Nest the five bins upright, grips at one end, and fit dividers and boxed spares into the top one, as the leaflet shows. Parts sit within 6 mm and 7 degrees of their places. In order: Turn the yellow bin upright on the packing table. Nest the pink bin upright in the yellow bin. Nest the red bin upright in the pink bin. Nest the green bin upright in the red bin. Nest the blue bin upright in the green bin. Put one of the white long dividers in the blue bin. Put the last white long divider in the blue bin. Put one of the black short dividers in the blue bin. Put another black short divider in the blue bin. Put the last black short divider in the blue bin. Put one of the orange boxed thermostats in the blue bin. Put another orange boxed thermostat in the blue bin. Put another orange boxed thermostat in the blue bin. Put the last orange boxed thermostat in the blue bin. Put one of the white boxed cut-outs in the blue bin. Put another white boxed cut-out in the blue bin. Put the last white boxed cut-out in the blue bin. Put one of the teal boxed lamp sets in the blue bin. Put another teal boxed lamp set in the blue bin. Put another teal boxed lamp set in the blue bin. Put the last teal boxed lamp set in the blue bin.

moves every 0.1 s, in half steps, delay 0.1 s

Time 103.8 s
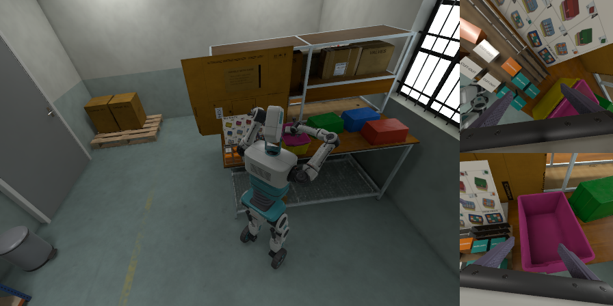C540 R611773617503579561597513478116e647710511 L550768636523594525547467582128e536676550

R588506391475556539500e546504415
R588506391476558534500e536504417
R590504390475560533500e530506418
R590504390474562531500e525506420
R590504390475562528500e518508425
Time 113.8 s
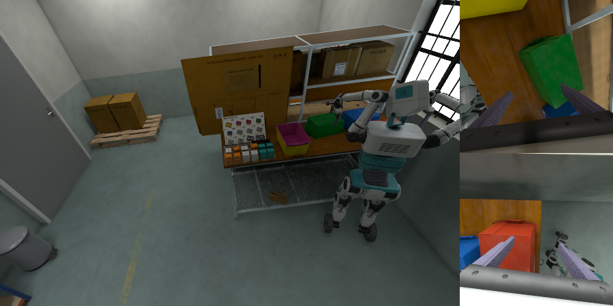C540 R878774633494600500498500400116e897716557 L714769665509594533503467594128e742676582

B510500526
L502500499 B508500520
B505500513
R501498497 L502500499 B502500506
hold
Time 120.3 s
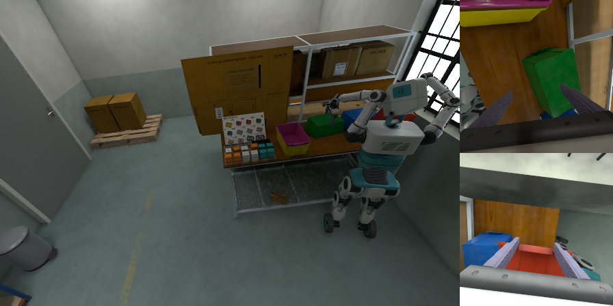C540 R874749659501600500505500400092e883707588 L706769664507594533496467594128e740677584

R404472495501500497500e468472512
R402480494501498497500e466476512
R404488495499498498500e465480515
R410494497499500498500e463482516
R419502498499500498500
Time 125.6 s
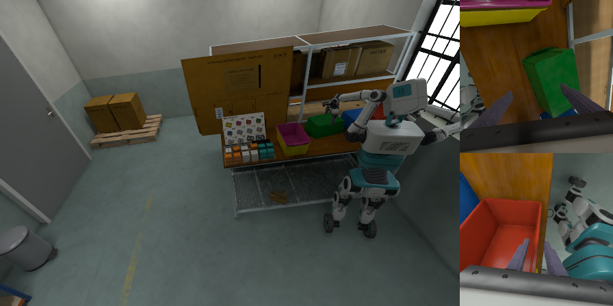C540 R828785629442582504495501400040e906733562 L706769664507594533496467594128e740676584

hold
R500498500501500502460
hold
hold
hold
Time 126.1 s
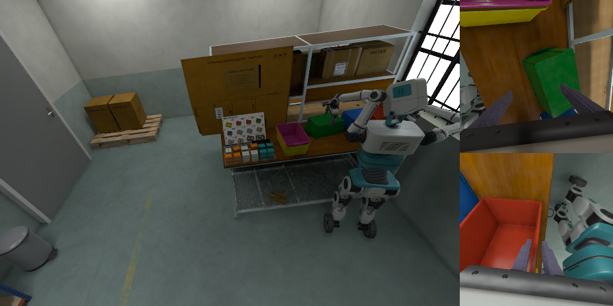C540 R828785629442581504495502400017e906733562 L706769664507594533496467594128e740676584

hold
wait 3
R502482499499500494500
R502462499501500487500
R502438504504500479500
R503418503507498471500
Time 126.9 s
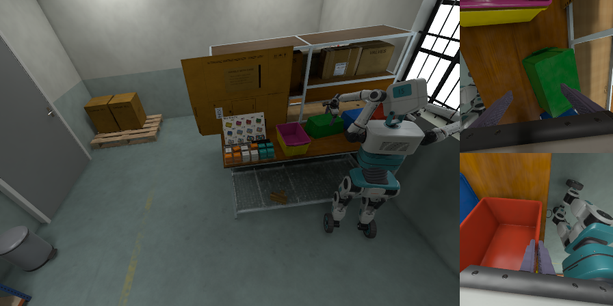C540 R829782629447585503495500400009e905730564 L706769664507594533496467594128e740676584

R503404503509494459500e461416532
R503398503510490452500e444400537
R504402505511488450500e435404532
R506410508513486449500e430414525
R507424517516482450500e429426522
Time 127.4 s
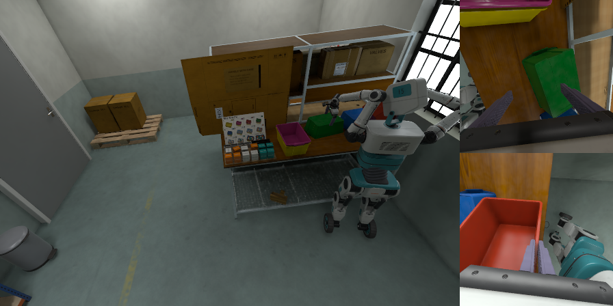C540 R830756629487599506503506400009e891707574 L706769664507594533496467594128e740676584

R505438528516480452500e428438520
R504456544518478451500e431452523
R503472558519476453500e433464526
R499486574520476455500e436474529
R496494588521474456500e439484535
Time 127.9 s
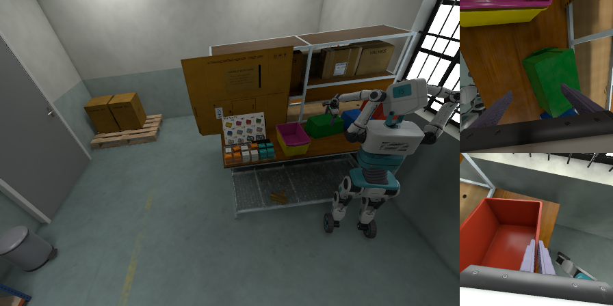C540 R832741639534592521528512405009e870690582 L706769664506594533496467594128e741676584

R493500595517476464500e448496537
R491506591515480474500e458506535
R492508573513484484500e474508526
R494506548509490492500e487506516
R497500523e496502506
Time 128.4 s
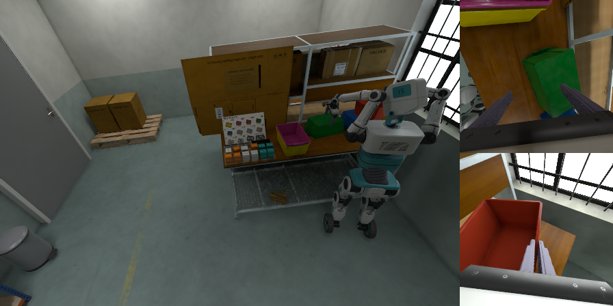C540 R830742662554573542550511414009e855689592 L706769665507594533496467594128e740676584

hold
R500500500503500501500
hold
R500498500505500502500
hold
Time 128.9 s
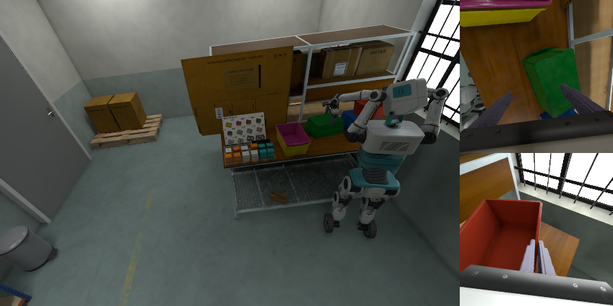C540 R830743665555571544552512415009e854689593 L706769664507594533496467594128e740676584

B497500504
B489500514
B478499529
B468499544
R495494493 L497498493 B459498556
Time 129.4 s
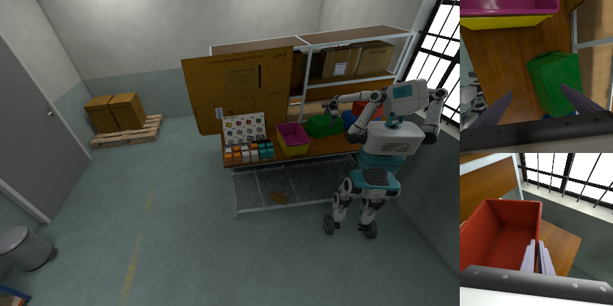C540 R824743664552572546556513418009e852690592 L700769657505594533491467594128e738676578

R495496498 L496498495 B453497564
B449497568
B449497568
B451497566
B456497560
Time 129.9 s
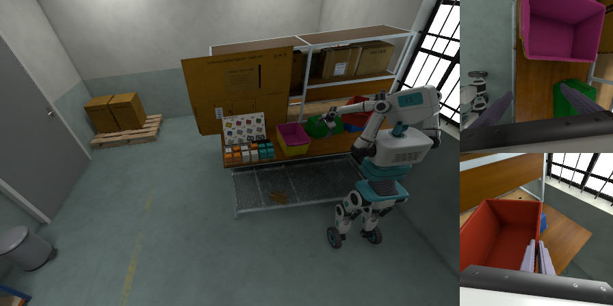C540 R791742647539571558574513434009e836689585 L673769610497594534469467589128e729676543

B464498550
B473499537
R502500504 L502502504 B484500523
L502502506 B495500510
R502500504 B505500508
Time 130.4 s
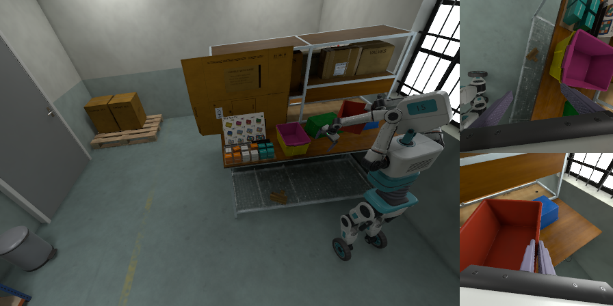C540 R771742630529571564584513448009e827689577 L662768574491594533454467582128e728676518

B513500518
B520500533
B526501545
L497502499 B532502555
R496498502 B537503563
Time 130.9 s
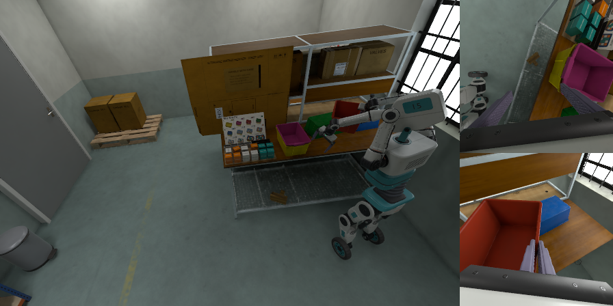C540 R757742638522571567589513456009e817689590 L653768572488594532446467577128e724676522

L497500499 B541503569
R496498500 B543503572
L499500498 B543503572
R499498498 B542503571
B540502567
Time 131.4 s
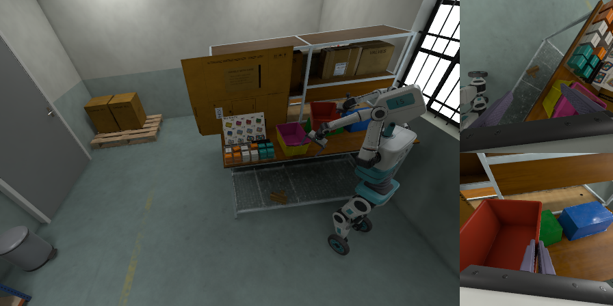C540 R711743651504571570597513481009e781689620 L628769559480594527428467561128e710676530

B536502561
B531502553
B525501543
L502498499 B518500531
R504496500 L503498501 B511500518
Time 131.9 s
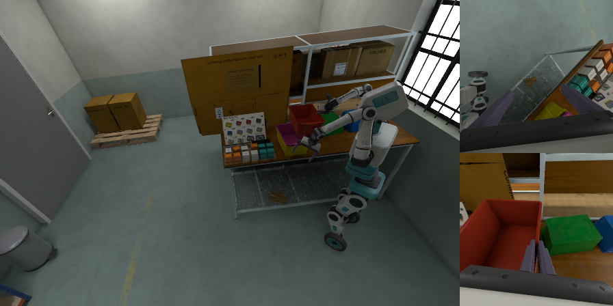C540 R671743651488571569599513503009e747690637 L611769543475594522416467543128e698676533

hold
R504496500 L503500501
hold
hold
hold
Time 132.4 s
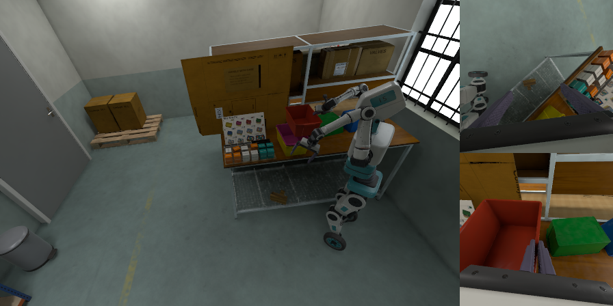C540 R666742651486571569599513506009e742689639 L609769541474594521415467540128e696676534

hold
hold
R484498498
R462500499501498502500
R440502497501496502500
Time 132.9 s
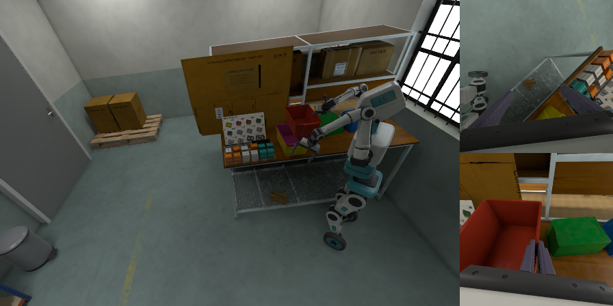C540 R665742651486571569599513506009e741690639 L609769541474594521415467540128e696676534

R431500497502494504500
R442500496
R461498499502496504500
R480498500
hold
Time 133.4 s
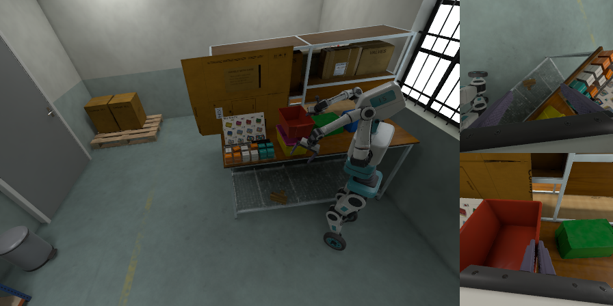C540 R650743650484571568599512510009e729694634 L609769541474594521415467540128e696676534

R499498498502500504500
hold
R499500498
R499518498
R499540498e495508504
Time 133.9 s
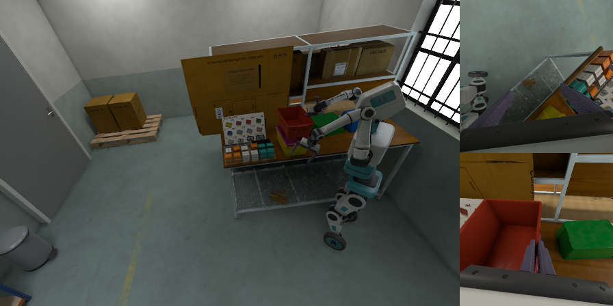C540 R649744650484571569599513510009e729694634 L609769541474594521415467540128e696676534

R498560501e492512508
R499572498e486520513
R499580498e484524513
R500580500e483526512
R500576500499500503500e482526510
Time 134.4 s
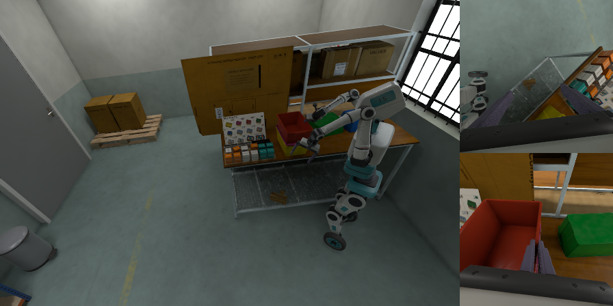C540 R649761650484570569599513510009e726699636 L609769541474594521415467540128e696676534

R500568500e482524510
R501552497e485520506
R501536497e491514504
R499528498
R500522500
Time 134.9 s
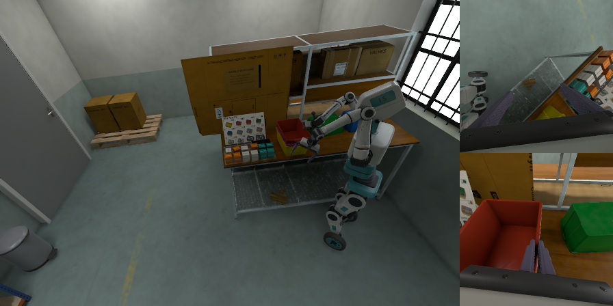C540 R649779650484570569599513510009e721705638 L609769541474594521415467540128e696676534

R500512500
R500502500
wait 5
R500496500
hold
R499496498
hold
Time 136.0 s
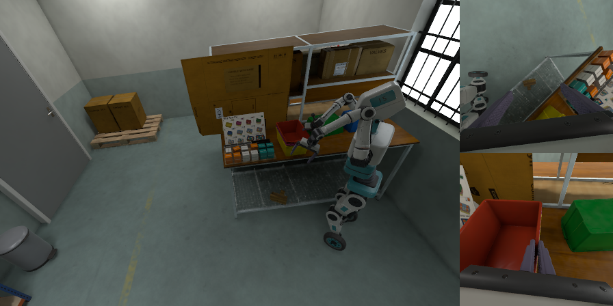C540 R649782650484571569599513510009e720706639 L609769541474594521415467540128e696676534

R500498500500500500529
R500498500
R502496499
R502494499
R502496499
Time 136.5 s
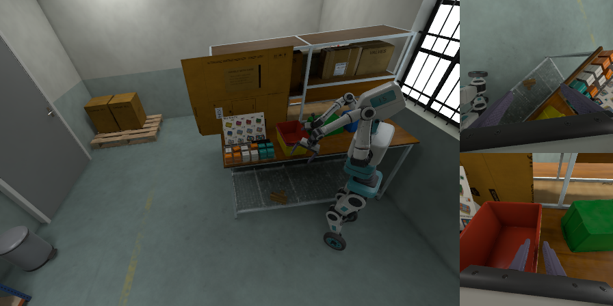C540 R649781650484571569599513510038e720706639 L609769541474594521415467540128e696676534

hold
R502498499
R502482490
R505464481500500500540
R510444472499498498540
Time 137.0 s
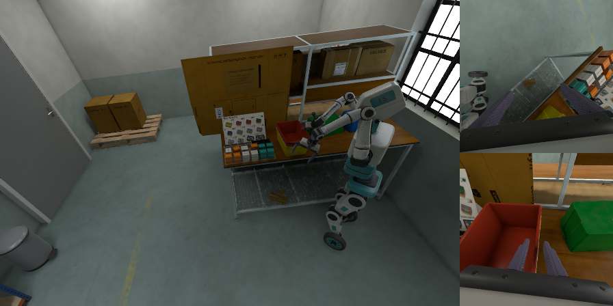C540 R649778649484571569599513510038e721705638 L609769541474594521415467540128e696676534

R514436477496490491540e524466490
R518458512491474473540
R521484550485456459540
R524502577479444450538
R527508584475436447500
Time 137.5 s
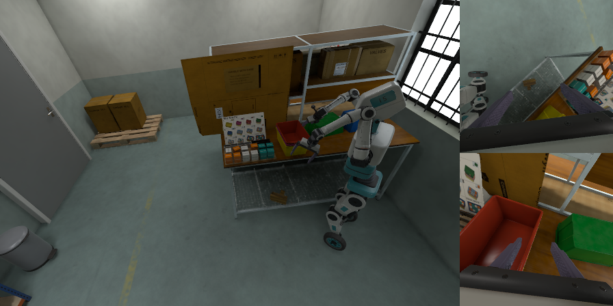C540 R654767653485580558593492535078e730700643 L609769541474594522415467540128e696676534

R526506582475432452500
R527506580476430458500
R527512580475428461500e521534534
R527522580474426463500e504536524
R525536574472424471500e492546521
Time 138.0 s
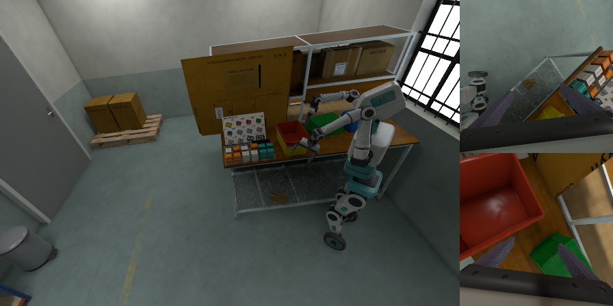C540 R662770675494596527543478588116e741711658 L609769541474594521415467540128e696676534

R525550568470424476500e480554515
R524564555475436482500e477554512
R520578542482452488500e481552510
R516588528491470493500e491548515
R513592516496484495500e506544515
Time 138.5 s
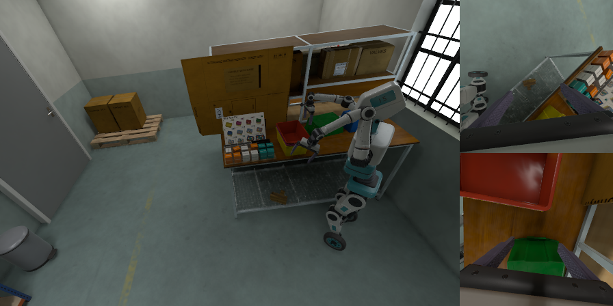C540 R668787691504600502484499599116e736725662 L609769541474594521415467540128e696676534

R512592508e511538515
R510588504e517534514
R507570501
R505550502
R503526501
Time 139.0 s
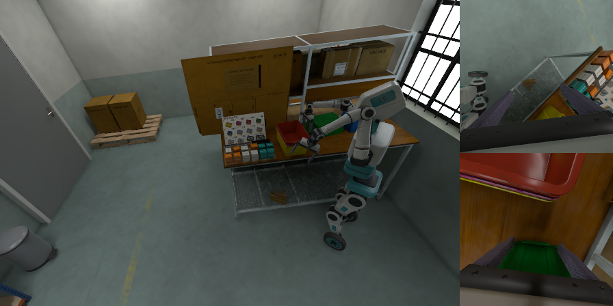C540 R671810692505600501479500598116e738736666 L609769541474594521415467540128e696676534

hold
hold
R506518499500498500500
R513536501500496500500
R513542501500496500500
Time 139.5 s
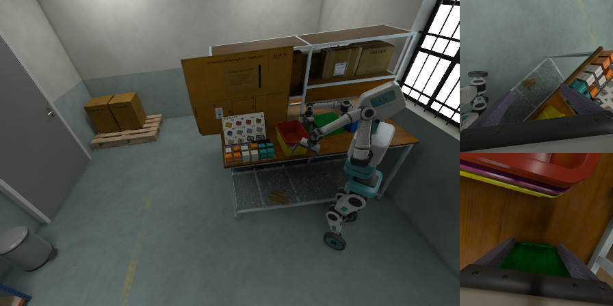C540 R672815692505600501478500598116e739738667 L609769541474594521415467540128e696676534

R509540501
R504536500
R501528502
R501516502
hold
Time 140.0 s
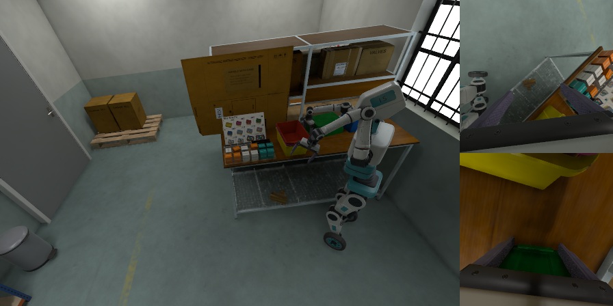C540 R674825693505600501477500597116e740743668 L609769541474594521415467540128e696676534

hold
R500498500500500500492
hold
hold
R500500500500500500492
hold
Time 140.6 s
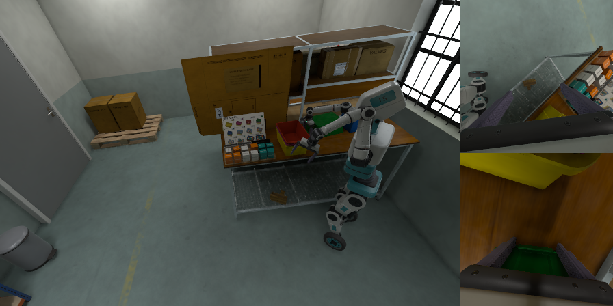C540 R674825693505600501477500597108e740743668 L609769541474594521415467540128e696676534

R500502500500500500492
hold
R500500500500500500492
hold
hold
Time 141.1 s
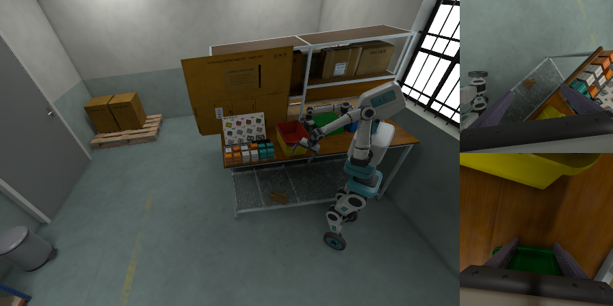C540 R674825693505600501477500597092e740743668 L609769541474594521415467540128e696676534

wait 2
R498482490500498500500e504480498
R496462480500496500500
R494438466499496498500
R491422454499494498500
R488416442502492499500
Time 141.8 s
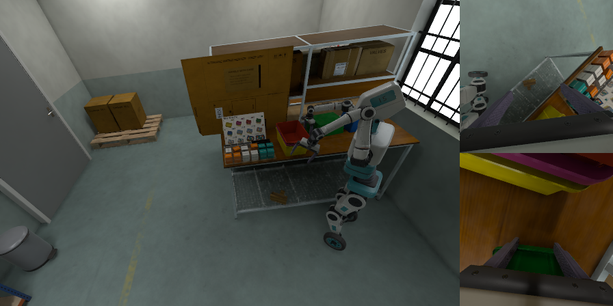C540 R673817688504600501475500597092e742738668 L609769541474594521415467540128e696676534

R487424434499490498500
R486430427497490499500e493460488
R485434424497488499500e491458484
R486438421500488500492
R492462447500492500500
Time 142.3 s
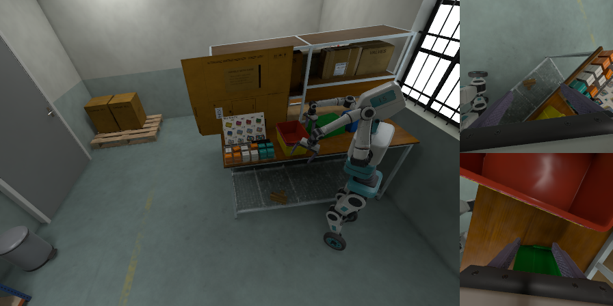C540 R669796670504600502465500594084e742726665 L609769541474594521415467540128e696676534

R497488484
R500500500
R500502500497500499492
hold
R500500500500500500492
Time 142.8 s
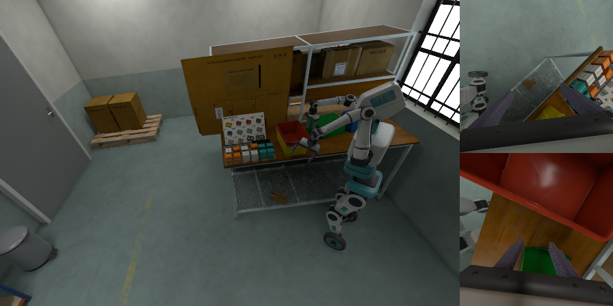C540 R668791663504600502462500593068e741724664 L609769541474594521415467540128e696676534

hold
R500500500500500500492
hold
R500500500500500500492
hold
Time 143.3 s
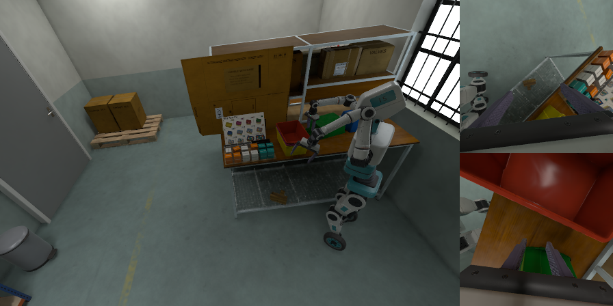C540 R668791663504600502462500593052e741724664 L609769541474594521415467540128e696676534

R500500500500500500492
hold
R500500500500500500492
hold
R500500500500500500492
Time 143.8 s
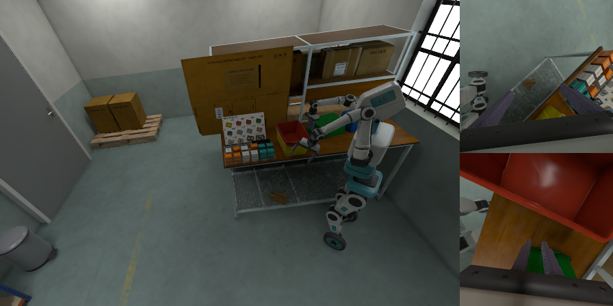C540 R668791663504600502462500593028e741724664 L609769541474594521415467540128e696676534

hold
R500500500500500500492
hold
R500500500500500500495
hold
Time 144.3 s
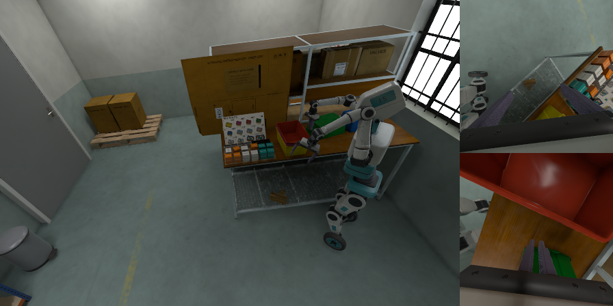C540 R668791663504600502462500593012e741724664 L609769541474594521415467540128e696676534

R500500500500500500540
R501496508500502500540
R503488523500504500540
R506482545500506500540
R510480565500508500540
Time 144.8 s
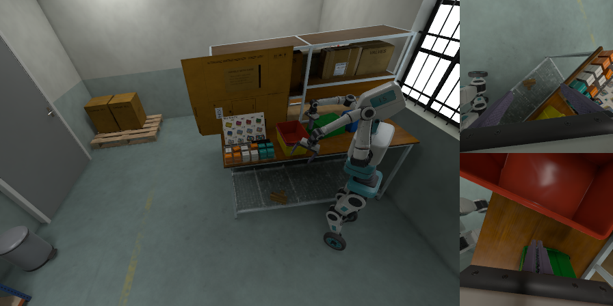C540 R669790665504600502464500593005e741724664 L609769541474594521415467540128e696676534

R514496573500510500540
R515522572502510499540
R515550556502508499540e507524510
R514570533502504499530e509526511
R511578515e509530511
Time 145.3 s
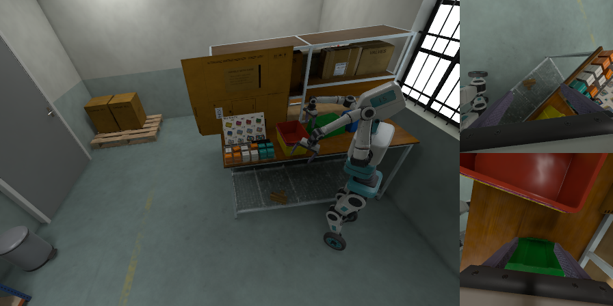C540 R672793683505600501471500596106e742728666 L609769541474594521415467540128e696676534

R509576507e507528510
R508564503
R504546500
R503526501
hold
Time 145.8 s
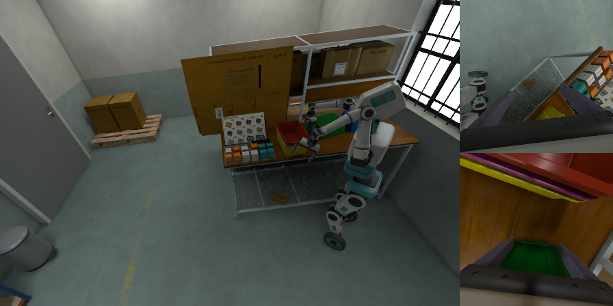C540 R675811685505600502472500596115e744735668 L609769541474594521415467540128e696676534

hold
R502502499
R506518499498500501500
R512534502
R512540502
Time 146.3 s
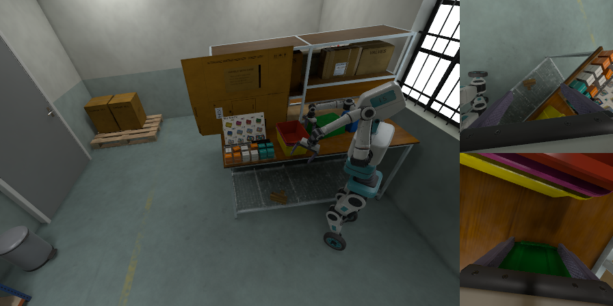C540 R675814685505600501472500596115e745736669 L609769541474594521415467540128e696676534

R507538501
R504534500
R502530499
R500516500
R500504500
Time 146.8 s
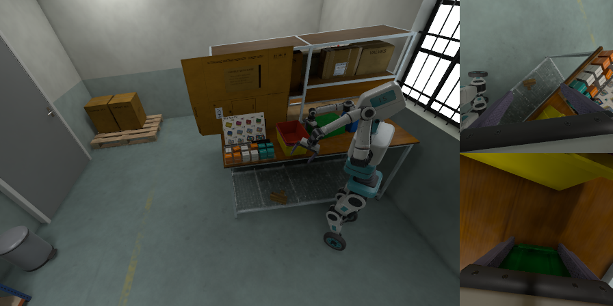C540 R677824686505600501472500596115e746741670 L609769541474594521415467540128e696676534

R500500500
R500500500500500500492
hold
hold
R500500500500500500492
hold
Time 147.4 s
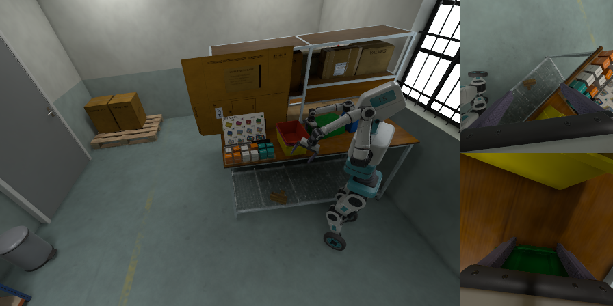C540 R677825686505600501472500596107e746741670 L609769541474594521415467540128e696676534

R500500500500500500492
hold
R500500500500500500492
hold
hold
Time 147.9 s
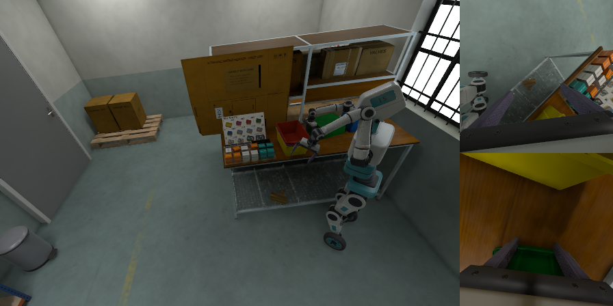C540 R677825686505600501472500596092e746741670 L609769541474594521415467540128e696676534

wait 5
R500502500
hold
hold
R499484492
R497466482500498500500e504476498
R496452476500496500500
R495448472501496497500
R494448470501496497500
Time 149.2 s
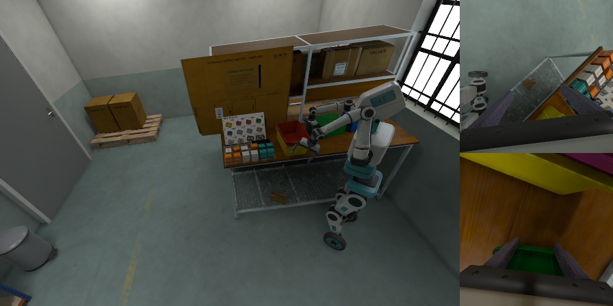C540 R677819682504600501470500595092e747738670 L609769541474594521415467540128e696676534

R492450466501496497500
R494448461499494498500
R494448455499494498500
R491448449499492498500e493470490
R490448446501492497500e487466486
